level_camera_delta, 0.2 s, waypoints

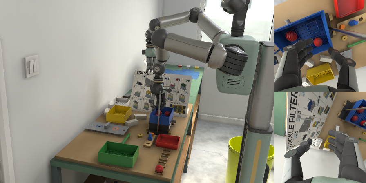R 102 410 1889, 1 100 0, 18 0 -98, 44, tips 0 -32 145, 23 30 147, 0 30 147, -23 30 147. L 139 579 1583, -1 99 -12, -64 -10 -76, 42, tips 0 31 145, 23 -28 147, 0 -29 147, -23 -28 146. Base. Camera 739, 1 29 96, 100 -4 0

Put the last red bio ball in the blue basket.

R500500500500500500501t500500500i500501500m500500500r500501500 L472465477501494500500t500499500i500500500m500500500r500500500 B500500500
